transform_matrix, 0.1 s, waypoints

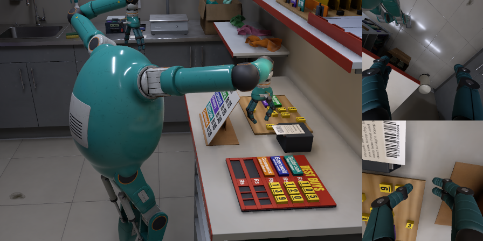R 427 -384 92, 1 -2 -100, -92 38 -1, 40, tips 0 -29 146, 12 28 147, -12 28 146. L 268 365 271, -2 0 -100, -3 100 0, 126, tips 0 75 145, 12 -74 147, -12 -74 147. Base. Camera -695 -1334 822, 53 71 -46, 80 -60 -1
right matrix: -0.380 -0.925 0.007 0.427 -0.925 0.380 -0.018 -0.384 0.014 -0.013 -1.000 0.092; gripper: 0.040; thumb: 0.000 -0.029 0.146; index: 0.012 0.028 0.147; middle: -0.012 0.028 0.146
left matrix: -0.999 -0.027 -0.017 0.268 -0.027 1.000 0.002 0.365 0.017 0.002 -1.000 0.271; gripper: 0.126; thumb: 0.000 0.075 0.145; index: 0.012 -0.074 0.147; middle: -0.012 -0.074 0.147
base: 0.000 0.000 0.000

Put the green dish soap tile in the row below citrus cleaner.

right matrix: -0.361 -0.933 0.009 0.486 -0.933 0.361 -0.010 -0.309 0.006 -0.012 -1.000 0.087; gripper: 0.039; thumb: 0.000 -0.028 0.145
left matrix: -1.000 -0.028 -0.013 0.269 -0.029 1.000 0.001 0.364 0.013 0.001 -1.000 0.272
